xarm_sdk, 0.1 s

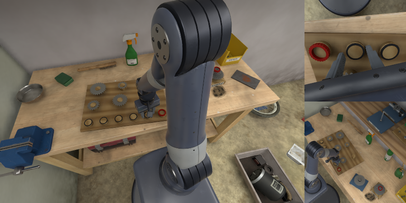R 363 45 40, 0 0 -100, -15 99 0, 49. Camera 9 132 668, 55 -17 -82, -30 -95 0
arm.set_servo_cartesian([362.9, 44.6, 39.7, 179.9, 0.3, -171.5])
arm.set_gripper_position(377)

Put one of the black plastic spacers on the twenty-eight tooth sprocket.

arm.set_servo_cartesian([362.0, 44.7, 38.0, 180.1, 0.6, -171.5])
arm.set_gripper_position(253)
